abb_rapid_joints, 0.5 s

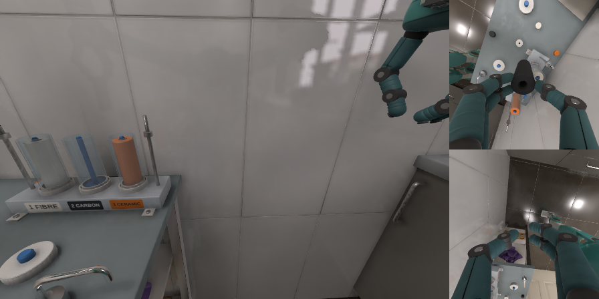R joints 94 80 -73 115 -76 90 44, 401 -262 1043, 0 -1 -100, -98 -21 0, 16, tips 0 -17 145, 12 16 147, -12 16 147. L joints 90 81 -65 84 -79 101 51, 479 400 1093, -1 0 -100, 90 44 -1, 32, tips 0 25 145, 12 -24 146, -12 -24 146. Torso joints 484. Base. Camera 201 -4 1075, 92 -4 -39, -5 -100 0
T_ROB_R: MoveAbsJ [94.1,80.0,-72.8,115.3,-76.0,89.6,43.8], vmax, fine, tool0;
T_ROB_R: g_MoveTo 16.2;
T_ROB_R: Set_thumb [0.0,-17.5,145.2];
T_ROB_R: Set_index [11.5,16.0,147.1];
T_ROB_R: Set_middle [-11.5,15.7,146.6];
T_ROB_L: MoveAbsJ [90.2,81.0,-65.3,84.5,-79.0,101.2,51.3], vmax, fine, tool0;
T_ROB_L: g_MoveTo 32.1;
T_ROB_L: Set_thumb [0.0,24.9,144.9];
T_ROB_L: Set_index [11.5,-24.3,146.2];
T_ROB_L: Set_middle [-11.5,-24.3,146.1];
Set_torso [483.5];
Set_base [0.0,0.0,0.0];

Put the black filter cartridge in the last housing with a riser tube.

T_ROB_R: MoveAbsJ [94.1,80.0,-72.9,115.3,-76.0,89.5,43.8], vmax, fine, tool0;
T_ROB_R: g_MoveTo 15.9;
T_ROB_R: Set_thumb [0.0,-17.4,145.5];
T_ROB_R: Set_index [11.5,15.8,147.1];
T_ROB_R: Set_middle [-11.5,15.1,146.4];
T_ROB_L: MoveAbsJ [96.5,64.1,-68.3,74.1,-81.3,101.6,58.2], vmax, fine, tool0;
T_ROB_L: g_MoveTo 17.5;
T_ROB_L: Set_thumb [0.0,15.6,142.4];
T_ROB_L: Set_index [11.5,-16.9,144.4];
T_ROB_L: Set_middle [-11.5,-16.9,144.4];
